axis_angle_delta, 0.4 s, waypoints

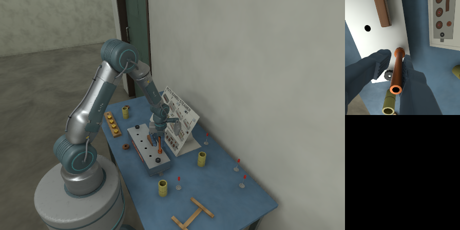R 456 129 141, 0 0 -100, 89 -46 0, 23. Base. Camera 87 -681 1009, 38 70 -60, 88 -47 1

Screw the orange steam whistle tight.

position: -0.1 -0.2 0.4; rotation: -0.03 0.27 0.96 0.2; gripper: 2.3
base: 0.0 -0.1 0.0
